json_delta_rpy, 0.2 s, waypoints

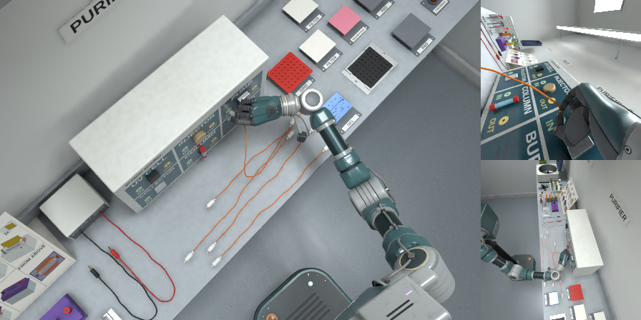R 677 -160 200, 71 53 -47, -10 73 67, 3, tips 18 33 107, 18 57 108, 7 46 61, -10 44 55, -22 42 50. Base. Camera 292 161 1483, 20 -19 -96, -66 -76 1

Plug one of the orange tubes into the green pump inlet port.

{"arm": {"position": {"x": 2.4, "y": -0.3, "z": -0.1}, "rotation": {"roll": 0.0, "pitch": 0.0, "yaw": -0.1}, "grip": 0.00, "thumb": {"thumb_x": 1.0, "thumb_y": 14.5, "thumb_z": -8.0}, "index": {"index_x": 3.7, "index_y": -14.9, "index_z": -10.0}, "middle": {"middle_x": 0.0, "middle_y": 0.0, "middle_z": 1.0}, "ring": {"ring_x": 0.0, "ring_y": 0.2, "ring_z": 0.9}, "little": {"little_x": 0.7, "little_y": 0.0, "little_z": 0.9}}, "base": {"forward": -0.2, "left": 0.0, "turn_left": 0.0}}
